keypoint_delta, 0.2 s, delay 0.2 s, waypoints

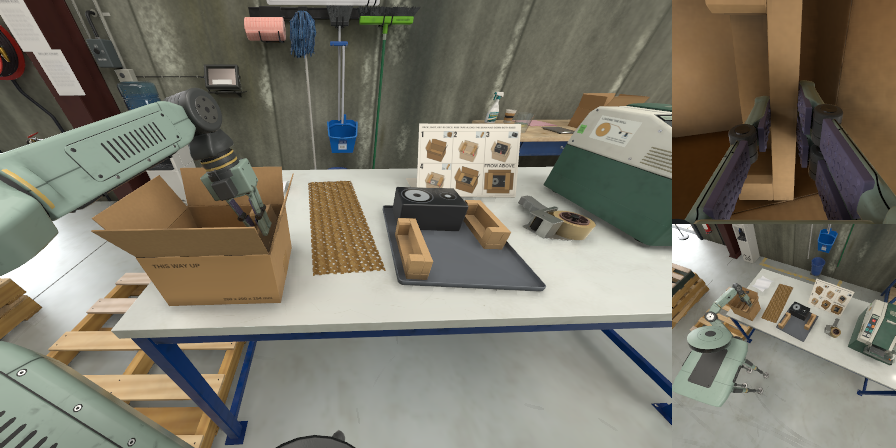R -181 303 426, 26 96 1, 96 -26 3, 19. Base. Head -12 35. Camera 457, 0 57 82, 100 0 0

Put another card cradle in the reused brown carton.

R500503500510497500491502500 B500500500 E500500
